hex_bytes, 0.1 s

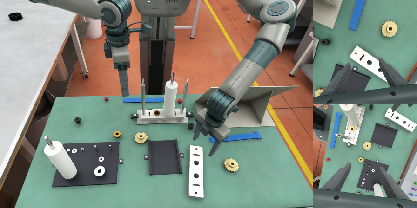R -97 478 525, 1 100 1, 20 1 -98, 80. L 224 721 430, 0 100 0, 58 0 -81, 82. Base. Camera 1602, 3 74 67, 100 -4 0

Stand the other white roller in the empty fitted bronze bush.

6EA8868087FB7EB8265F27CF8148197FD7FC72C5CE800800800
